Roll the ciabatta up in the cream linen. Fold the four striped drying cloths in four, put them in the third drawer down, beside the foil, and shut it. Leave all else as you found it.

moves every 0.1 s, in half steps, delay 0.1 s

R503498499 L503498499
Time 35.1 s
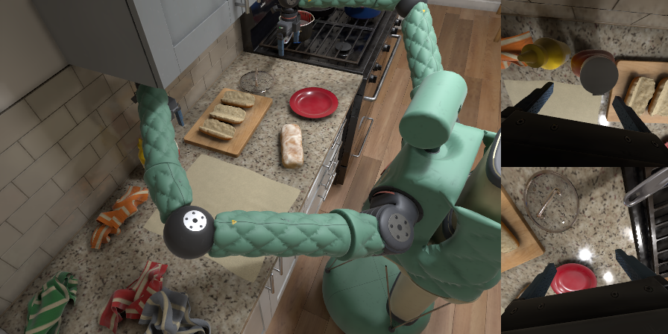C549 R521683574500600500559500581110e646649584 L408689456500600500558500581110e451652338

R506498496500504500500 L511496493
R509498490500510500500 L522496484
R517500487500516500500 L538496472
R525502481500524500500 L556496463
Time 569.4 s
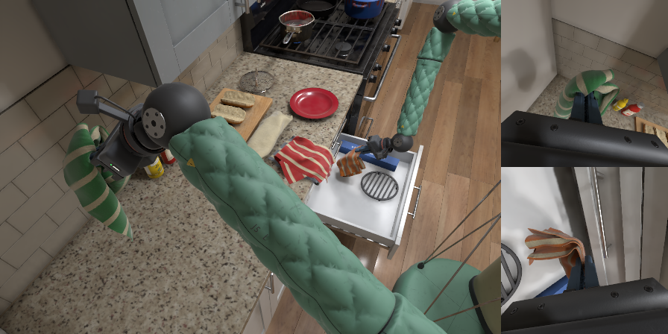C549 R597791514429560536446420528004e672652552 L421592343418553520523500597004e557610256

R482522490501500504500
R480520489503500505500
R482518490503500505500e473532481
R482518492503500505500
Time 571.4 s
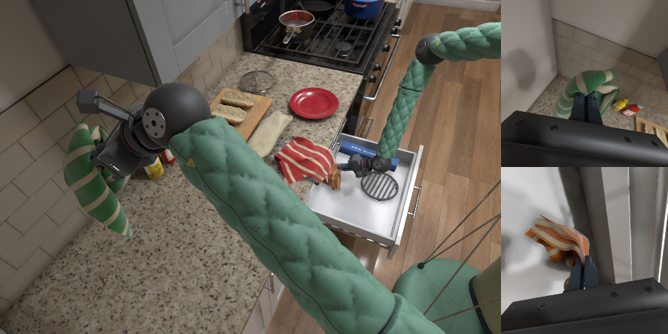C549 R580817511427557538450418527004e659675538 L421592343418553520523500597004e557610256

R514516496498500493500
R511512497497500495500
hold
R504498499
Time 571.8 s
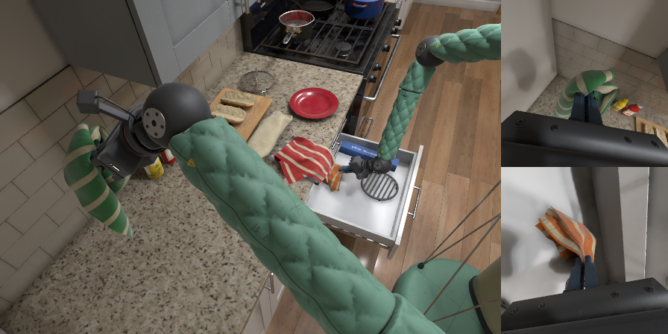C549 R582820511429560536447420528004e659676537 L421592343418553520523500597004e557610256

hold
hold
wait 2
R503498499501500498500
R506502500499500497500
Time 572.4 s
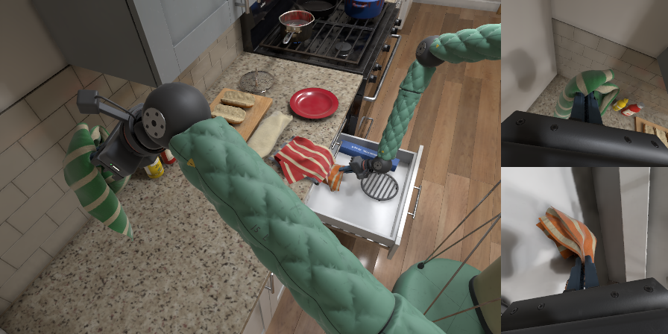C549 R582820511429560536447420528004e659676537 L421592343418553520523500597004e557610256

R510504501499500497500
R511504504499500497500
R512502502497500495500
R510502501
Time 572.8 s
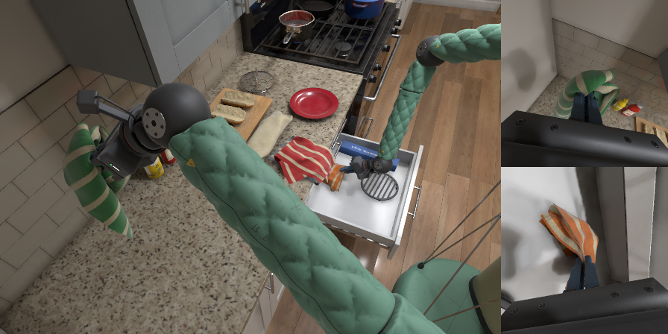C549 R584822512430562536445421528004e660675537 L421592343418553520523500597004e557610256

R510504501499500496500e489502494
R512504502499500496500e489502494
R512504502497502495500
R513504500
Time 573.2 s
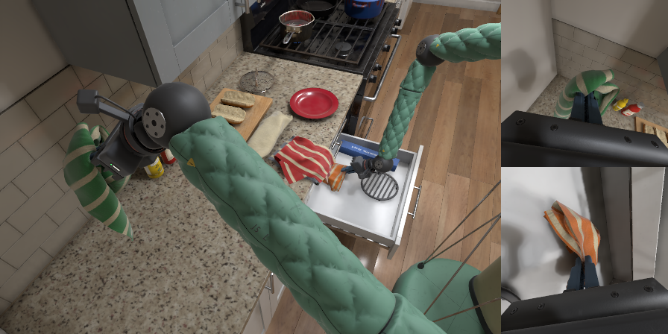C549 R586823512432564535443424529004e660675538 L421592343418553520523500597004e557610256

R511502499499500497500
R512502502497500497500
R512504502497500495500
R512504502
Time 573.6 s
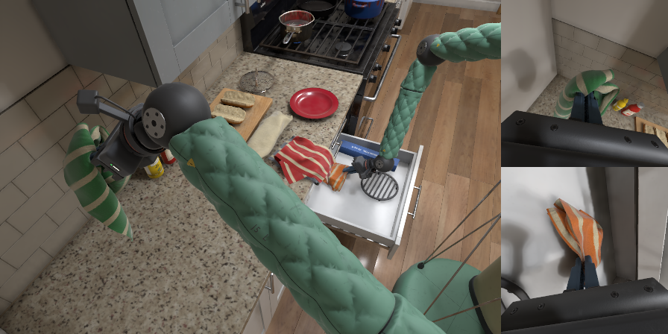C549 R589825513434567534441426531004e660675538 L421592343418553520523500597004e557610256

R512502502499500496500
R512502502
R510502501497500497500
R513504500497500495500
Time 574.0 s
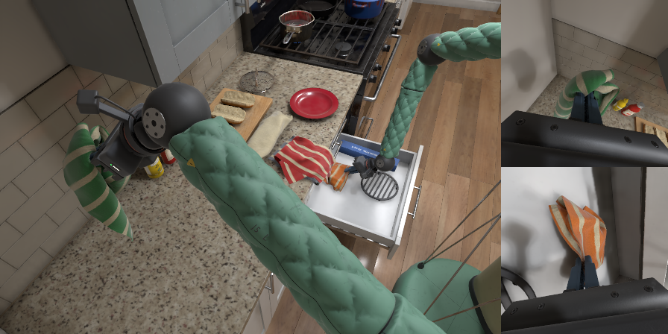C549 R591826513436569533439427531004e661674538 L421592343418553520523500597004e557610256

R512502502
R512502502499500497500
R512502502497500495500
R513502500497500495500
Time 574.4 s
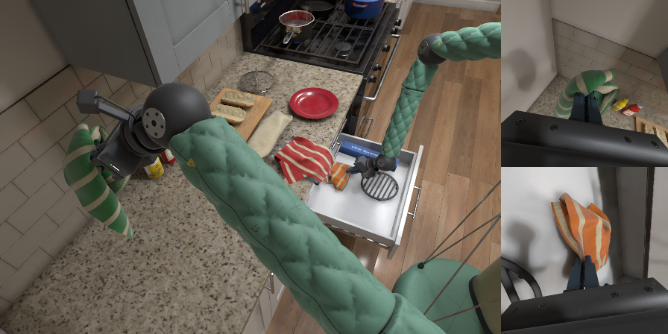C549 R593827514437571532437430533004e662674539 L421592343418553520523500597004e557610256

R511502499
R512502502499500496500
R512502502497500495500
R510502501497500495500
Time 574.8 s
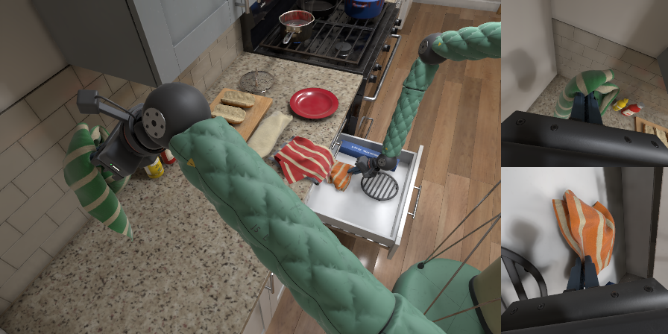C549 R596828514440573532435432533004e662674539 L421592343418553520523500597004e557610256

R513502500
R513502500499500496500
R513502500497500495500
R511500499e489500496
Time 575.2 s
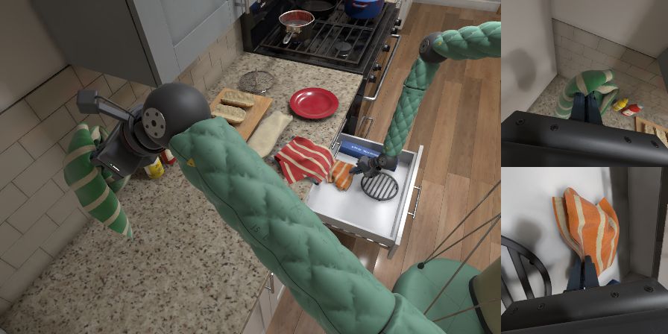C549 R598830514442576530433434534004e663673539 L421592343418553520523500597004e557610256

R513502500497500497500
R513502500497500495500
R515502500497500495500
R513502500497500495500
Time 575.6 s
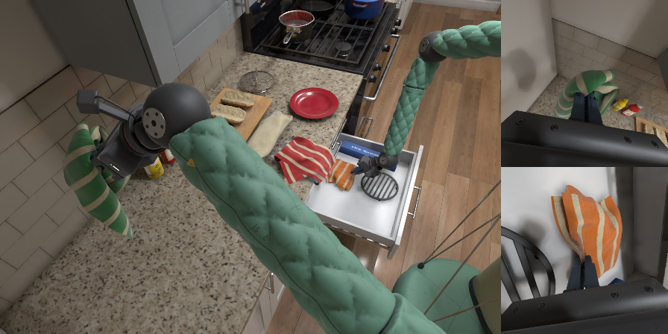C549 R601831515444578529431437536004e662672540 L421592343418553520523500597004e557610256

R513502500
R513502500499500496500
R513502500497500495500
R513500500497500495500
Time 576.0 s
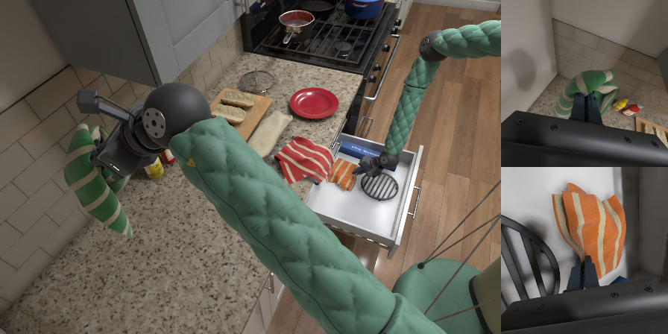C549 R603832515446580528429439536004e663672540 L421592343418553520523500597004e557610256

R515502500497500495500
R515502500
R515502500499500496500
R496498499500500500500
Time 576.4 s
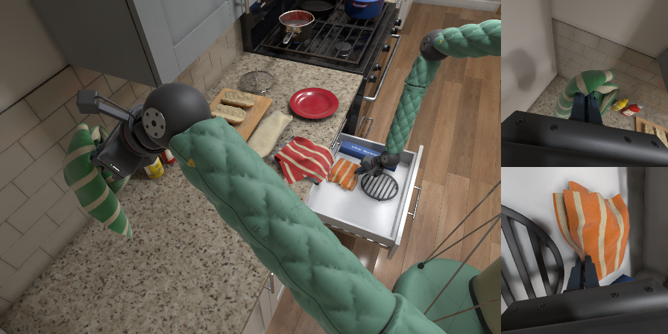C549 R605832515448581527428441537005e663672541 L421592343418553520523500597004e557610256

hold
hold
hold
hold
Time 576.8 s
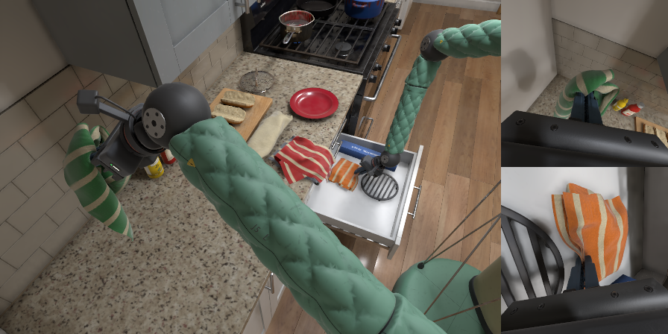C549 R605832515448581527428441537004e663672540 L421592343418553520523500597004e557610256

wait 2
R500496506
R500496513
R502494520
R503490524
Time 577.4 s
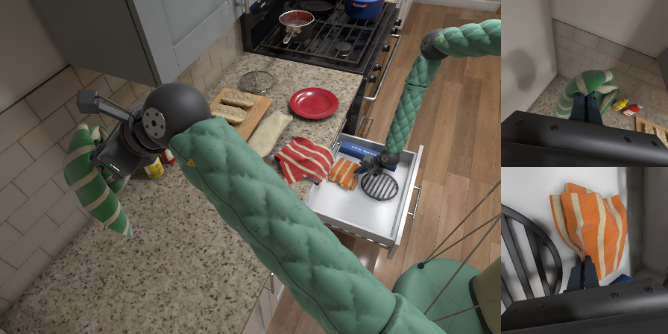C549 R605832517448581526428441537004e664671541 L421592343418553520523500597004e557610256

R503490522
R502492513
R503494505
hold
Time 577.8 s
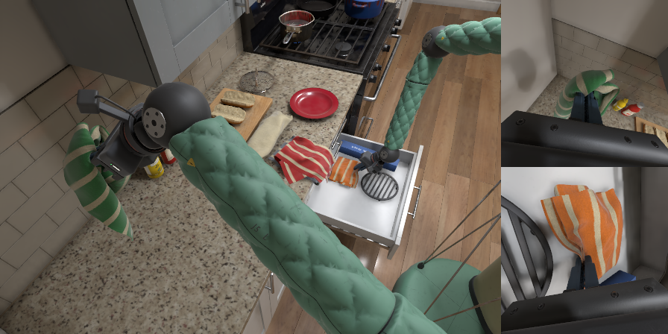C549 R605831521448581527428441537004e665669542 L421592343418553520523500597004e557610256

hold
hold
hold
R501496498502500501516
hold
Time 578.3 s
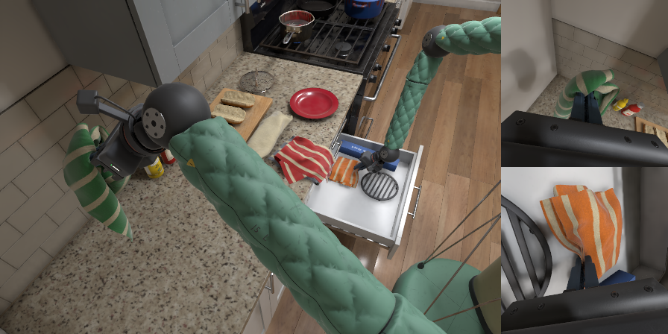C549 R605831521447581527428441537004e665669542 L421592343418553520523500597004e557610256

hold
R502496501
hold
hold
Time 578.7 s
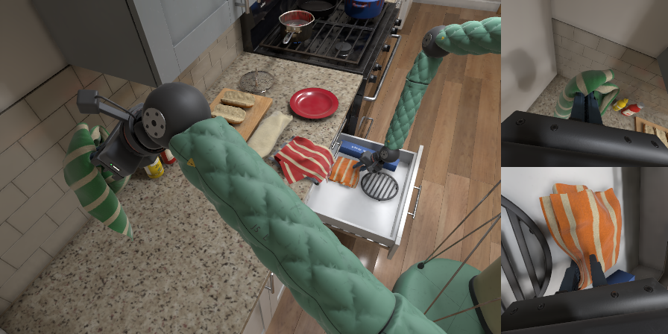C549 R605830521448581527428441537020e665669542 L421592343418553520523500597004e557610256

R501496498
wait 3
R508492496
R515486492
R520476490498500499500
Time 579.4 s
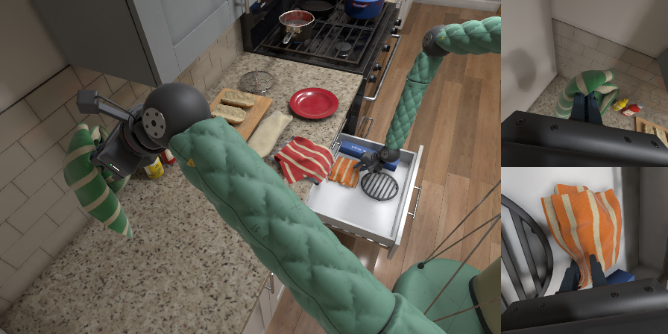C549 R606829520448581527428441537020e666668543 L421592343418553520523500597004e557610256

R525468487
R526462485e502478513
R522460484
R519454487
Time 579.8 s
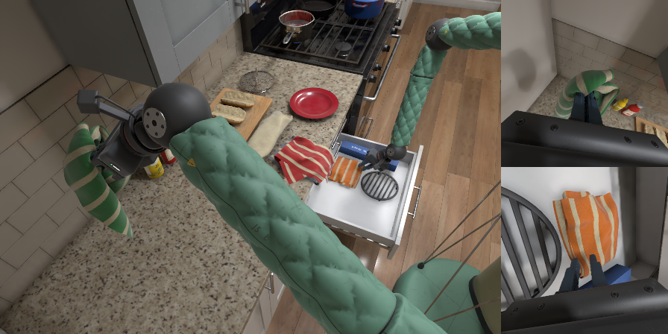C549 R612821517448581526428442537020e668663547 L421592343418553520523500597004e557610256

R519454485
R517454487
R515454486
R515452486
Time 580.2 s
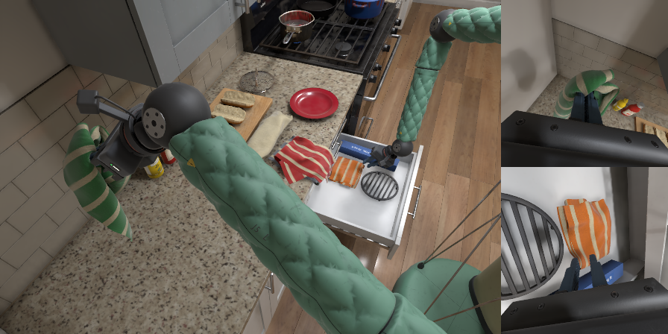C549 R615812514448581526428442537020e672656551 L421592343418553520523500597004e557610256

R513454485
R511454487
R509454486e501474511
R509454486
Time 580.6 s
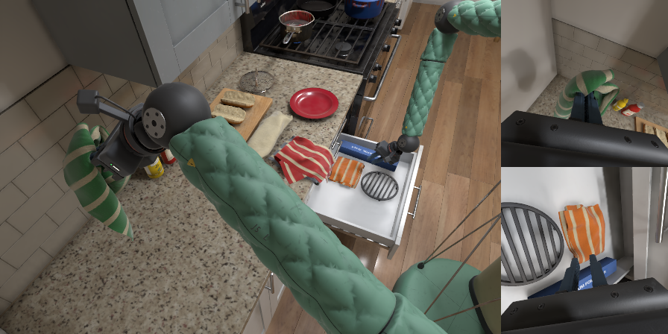C549 R617801511448581526428442537020e675649554 L421592343418553520523500597004e557610256

R507456485
R507466490
R504474493
hold
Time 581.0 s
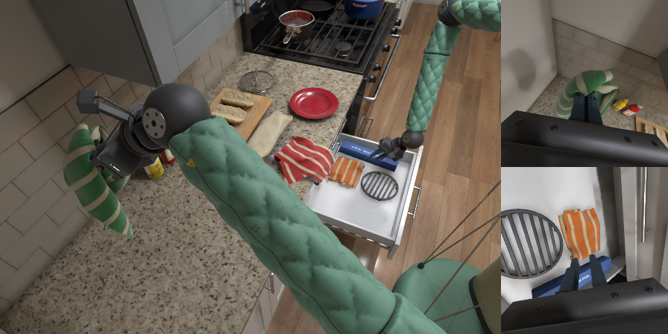C549 R618796509448581526428442537020e677645556 L421592343418553520523500597004e557610256

R503494499
hold
hold
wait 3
R497480495499500502518 L505496497
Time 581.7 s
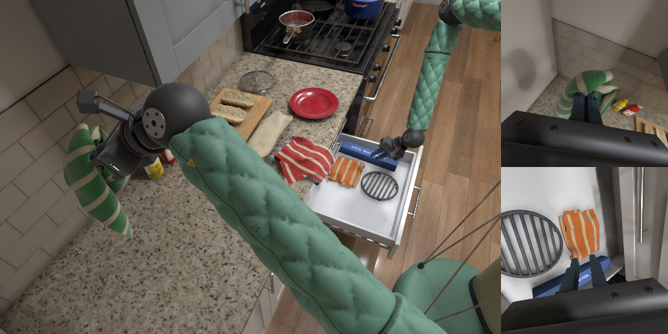C549 R618795509448581526428441537020e677644556 L421592343418553520523500597004e557610256

R495458490498502506500 L507498498499500497500
R491434482497502510500 L511498499498502493500
R486414477496500511500 L514498502499502491500
R481404473494500513500 L516496503498502493500
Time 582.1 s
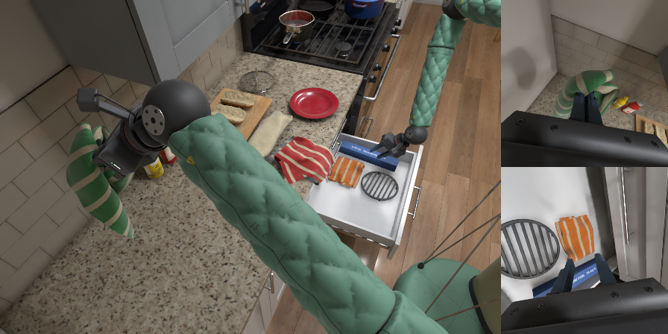C549 R616782506443578525432438539038e681637558 L422592344420557520524500597004e556609257

R479402468493502515500 L515496505498502493500
R474402464493502515500e509456511 L517498505499502491500
R474408464493500515500 L517500505497502491500
R470410461493500515500 L517500505497502491500
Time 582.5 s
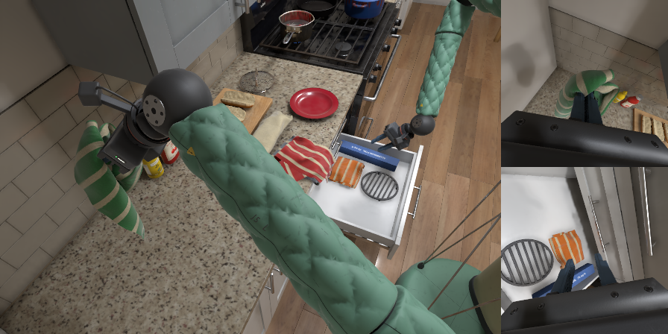C549 R610762499436573522439434543038e685627561 L425592345424562520525500597004e556607257

R472414457491502514500 L519498506499502491500
R468416456488502517500 L520498509499504491500
R463416450484502518500 L522498509499504491500
R459418445482502517500 L522498509498504493500
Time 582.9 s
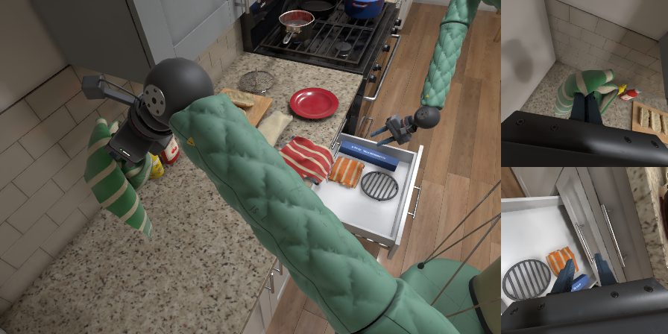C549 R602741488427567515448432552038e688622562 L430593348429568520527500596004e555606259

R458420442480502517500 L523498507496502492500
R454422439479502519500 L524498510497502491500
R452426439482500517500 L524498512499504491500
R449426437482500517500 L525498512499504491500
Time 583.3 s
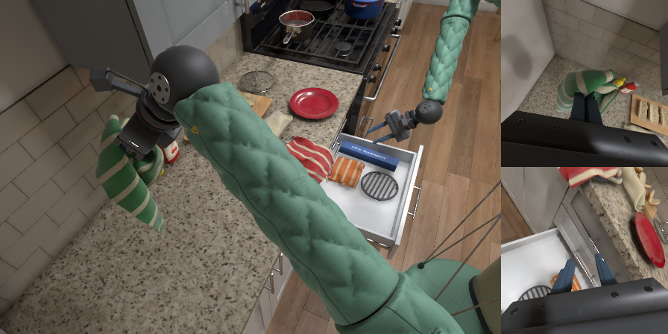C549 R593727477420560508457434561038e687621562 L434593350433572520529500596004e555605260

R447426437482502517500 L526498510499504491500
R446428432482502517500 L528496511498504493500
R448432433482502517500e452530491 L525498512498502493500
R448432433481502519500e449532490 L525498512497502491500
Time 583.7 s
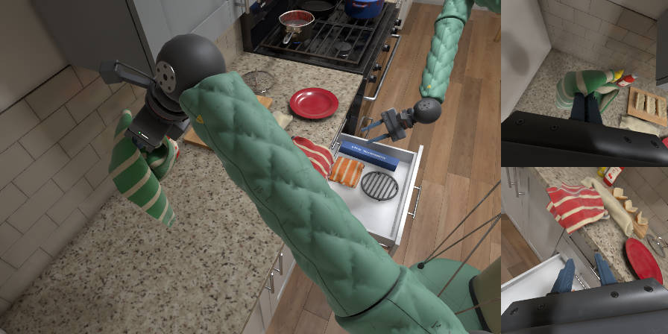C549 R580712463413550502466438571038e680626561 L439593353438576520531500595004e555604261

R447436437482500517500e449532488 L525498512497504491500
R445438434477498514500 L527498513497504491500
R444438432472494510500 L527500513497504489500
R446440432468490507500 L527498513495504488500e490484526
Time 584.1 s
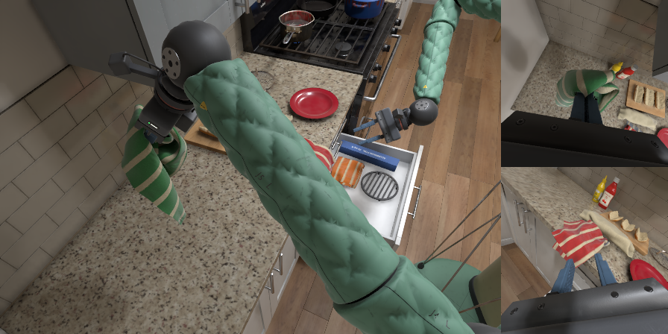C549 R568699449409540493471448580038e670632558 L444594357445581520533500594004e554603263

R445442434468490507500 L527498513495504488500
R444442434470490509500 L529496514495504488500
R440444432470490509500 L527500513496504486500
R439446434468490507500e440524479 L527498513496504486500
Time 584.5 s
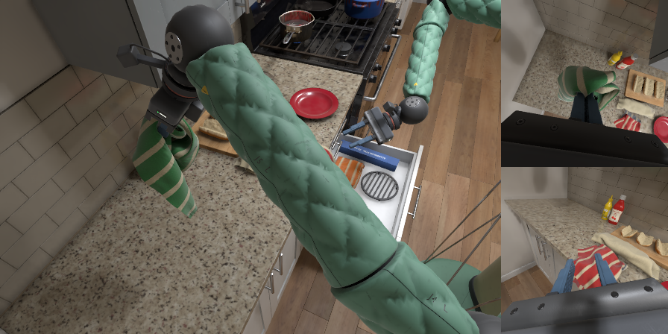C549 R555687435408531477467467588038e661637555 L449594360453587518536500593004e553600266

R438446432468488507500e436524475 L527500513495504488500
R438446432470488507500e438532470 L529500515495504488500
R437450434470490507500e439538468 L529498514495504488500
R439452434470490507500e438540463 L529496514495504488500
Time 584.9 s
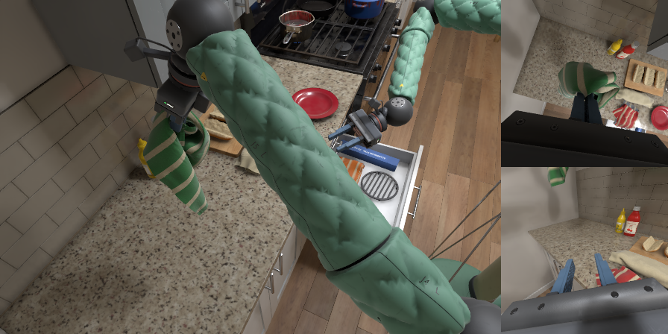C549 R540676421409520464461486591038e648643550 L455595364462591516538500592004e552598269

R442456439472492508500e441540462 L527496513495504488500
R455466452479494506500 L522496511497504491500
R471478467486496504500 L515496507497502495500
R487486483 L510496501
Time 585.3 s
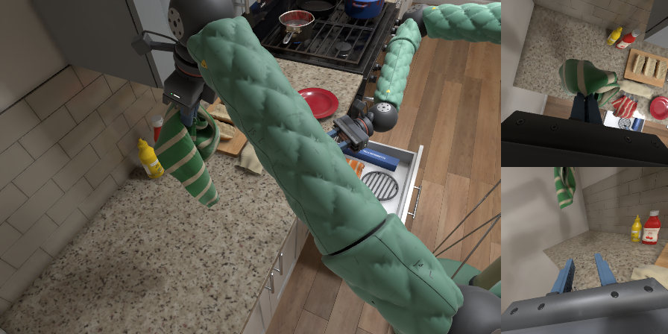C549 R529669411410510457457499590038e639649544 L458595367469594514540500591004e551597272

R500494494497498501500
hold
R503496499
hold
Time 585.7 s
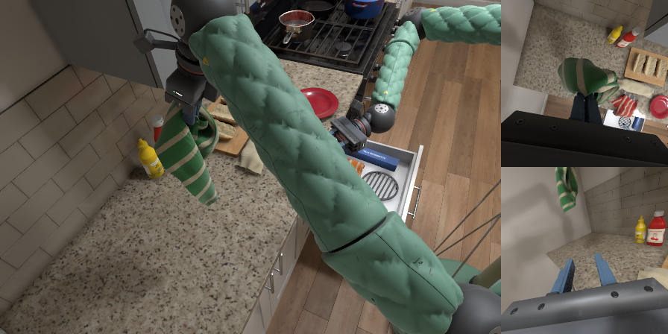C549 R529668410411509456456500590038e639650544 L459595367469594513540500592004e551597272

hold
hold
R503498497
hold
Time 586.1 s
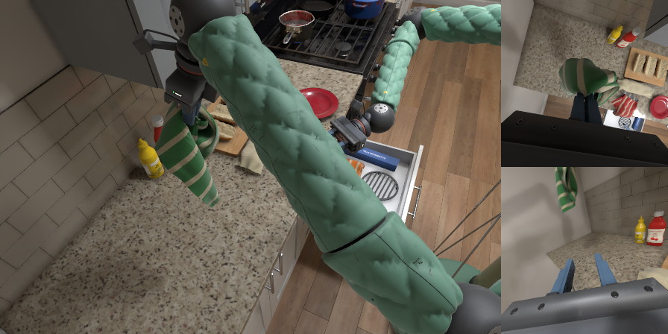C549 R529668410411509456456500590038e639650544 L459595367469594513540500592004e551597272

R506498496
hold
hold
hold
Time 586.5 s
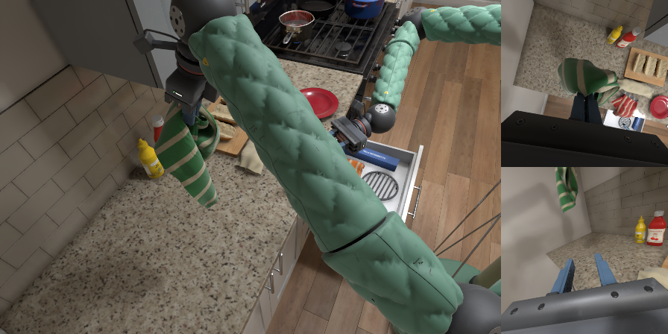C549 R529669410411509456456500590038e639650543 L459595367469594513540500592004e551597272

hold
hold
L503496497
hold
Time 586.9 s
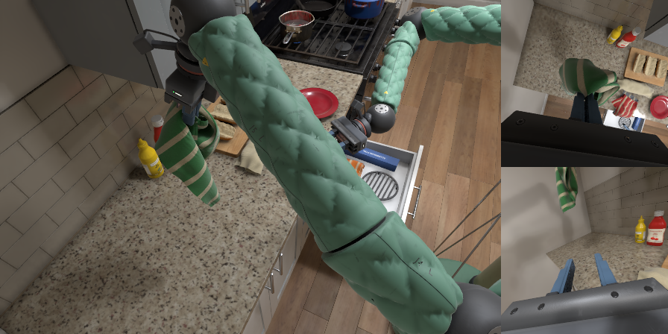C549 R529669410411509456456500590038e639650543 L459595367469594513540500592004e551597272

hold
hold
hold
hold
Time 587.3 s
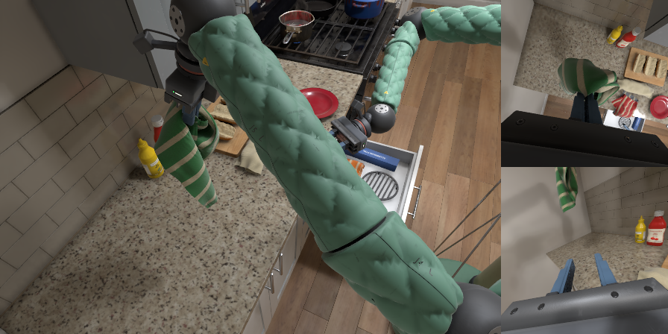C549 R529669410411509456456500590038e639650543 L459595367469594514540500592004e551597272

hold
hold
hold
hold
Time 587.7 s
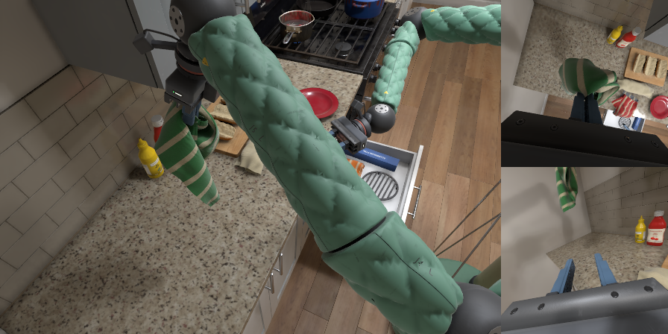C549 R529669410411509456456500590038e639650543 L459595367469594513540500592004e551597272

hold
hold
hold
hold
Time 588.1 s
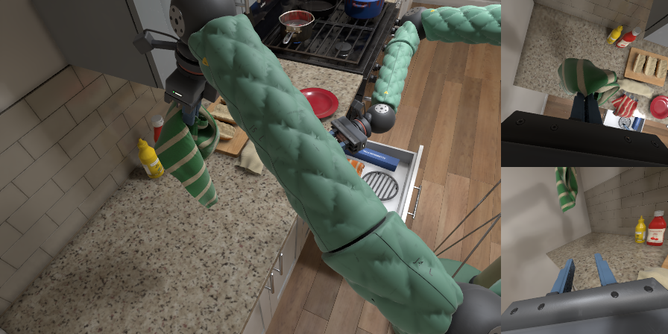C549 R529669410411509456456500590038e639650543 L459595367469594513540500592004e551597272

hold
hold
hold
hold
hold
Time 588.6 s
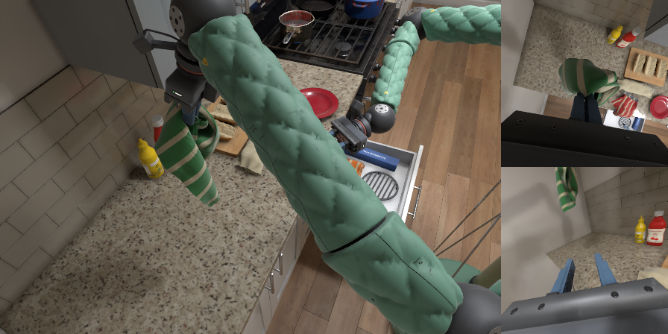C549 R529669410411509456456500590038e639650543 L459595367469594513540500592004e551597272

hold
hold
R491494489500500500518
R476488478500498500500
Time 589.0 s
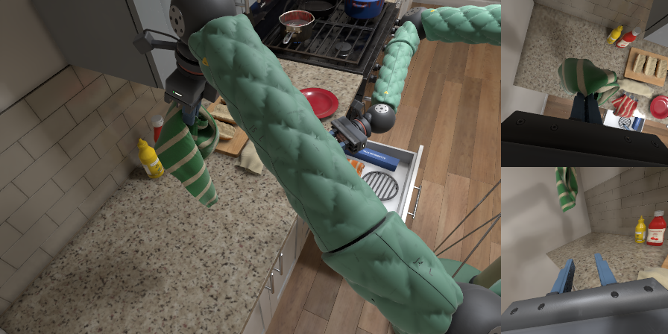C549 R528668409411509456456500590038e638650543 L459595367469594513540500592004e551597272

R458484466499496502500
R447480456499494504500e438508463
R439478449499494504500
R434474445499492504500
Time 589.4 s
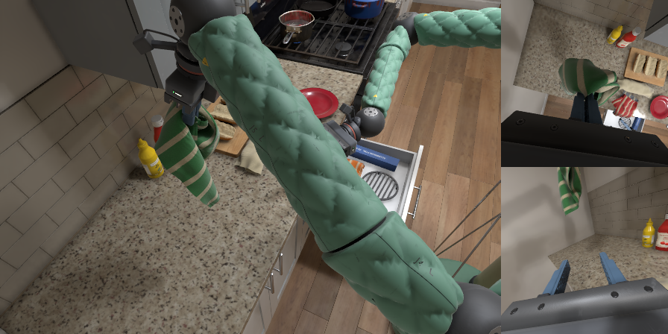C549 R517665401412507452452500588056e627652536 L459595367469594513540500592004e551597272

R435474446499492504500
R437474448499494504500e432502451
R437476448499494502500
R435476446499492502500
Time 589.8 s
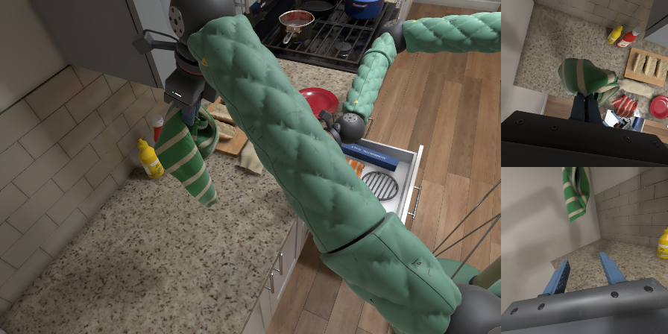C549 R499660388415504447447500585056e613652527 L459595367469594513540500592004e551597272

R437476448499494504500
R437476448499494504500e439500443
R439476449499494502500e440494445
R443478454499494502500e446496445
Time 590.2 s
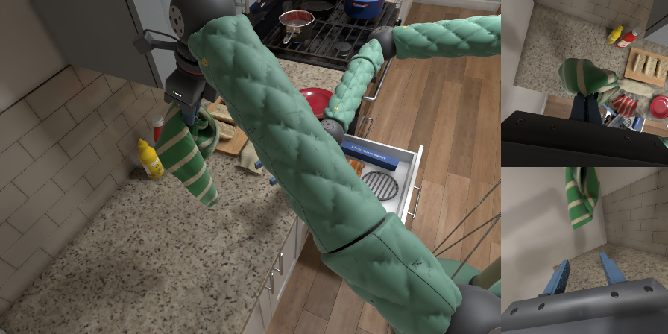C549 R487656379418502443443500582056e601651516 L459595367469594513540500592004e551597272

R457482463497494501500e458502453
R473486474e471502466
R489492488e482504477
Re490506484
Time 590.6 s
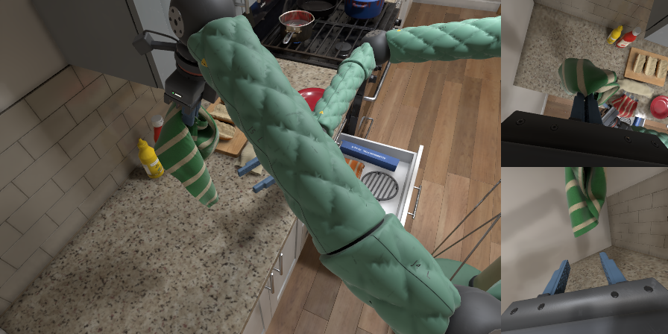C549 R479653373419501441441500581056e595650510 L459595367469594514540500592004e551597272

hold
hold
hold
hold
hold
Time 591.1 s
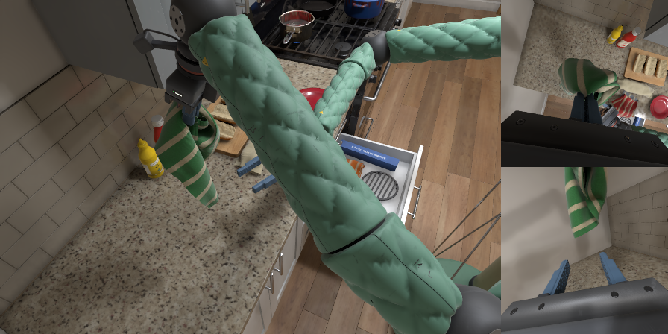C549 R479653373419501441441500581056e595651510 L459595367469594514540500592004e551597272

hold
R503496499
R502496501
hold
R503496499
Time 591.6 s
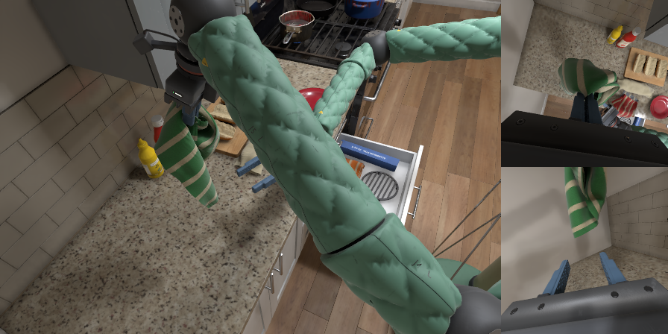C549 R479653373419501441441500581056e595651510 L459595367469594514540500592004e551597272

hold
hold
hold
hold
L503496497500506500500
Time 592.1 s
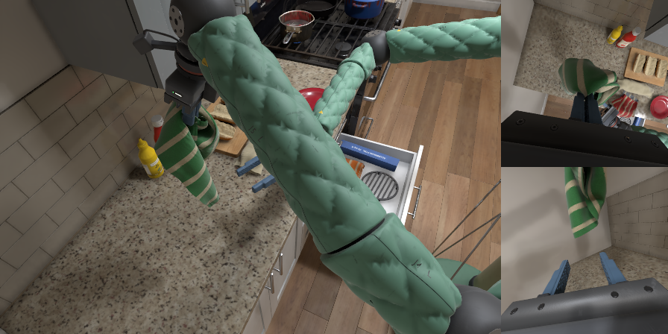C549 R479653373419501441441500581056e595651510 L459595367469594514540500592004e551597272

L504496495497512501500
L502496492493520502500
L503496490491528501500
L504496489489532503500
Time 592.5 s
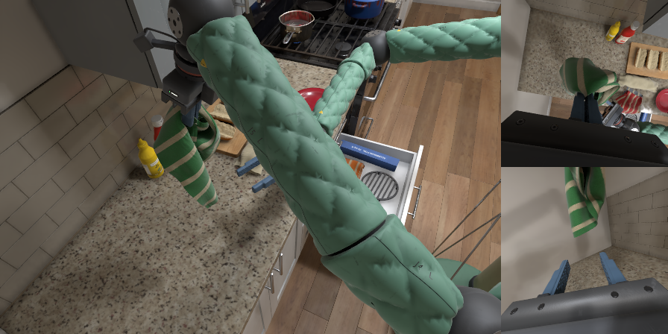C549 R479653373419501441441500581056e595651510 L459595366470594514553504585004e551596271

L502496488489534503500
L501496490489534503500
L503496490489532503500
L503496490489532503500
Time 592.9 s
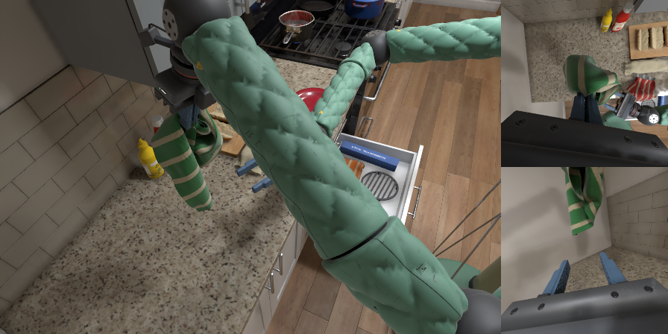C549 R479653373419501441441500581056e595651510 L458595363471595513572513568004e552595270

L504496489489534503500
L504496489489534503500
L503496490489532503500e499492510
L503496490489532503500e495488515
